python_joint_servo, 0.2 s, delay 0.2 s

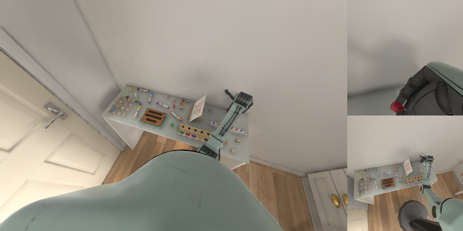R joints 25 29 95 -3 -90 28, 681 -261 84, 11 21 -97, 65 -75 -9, 9, tips 18 41 149, 31 69 150, 8 69 150, -13 52 68. Torso joints 628. Base. Head 13 55. Camera 99 17 747, 55 13 -82, 23 -97 0
arm.servo_j([0.442, 0.505, 1.659, -0.054, -1.576, 0.483])
arm.gripper.move(0.009)
arm.move_thumb(0.018, 0.041, 0.149)
arm.move_index(0.031, 0.069, 0.150)
arm.move_middle(0.008, 0.069, 0.150)
arm.move_ring(-0.013, 0.052, 0.068)
torso.move(0.628)
base.move(0.000, 0.000, 0.000)
head.move(0.235, 0.966)

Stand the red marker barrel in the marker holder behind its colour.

arm.servo_j([0.553, 0.396, 1.945, 0.326, -1.749, 0.499])
arm.gripper.move(0.000)
arm.move_thumb(0.022, 0.065, 0.141)
arm.move_index(0.029, 0.058, 0.146)
arm.move_middle(0.008, 0.058, 0.145)
arm.move_ring(-0.013, 0.051, 0.068)
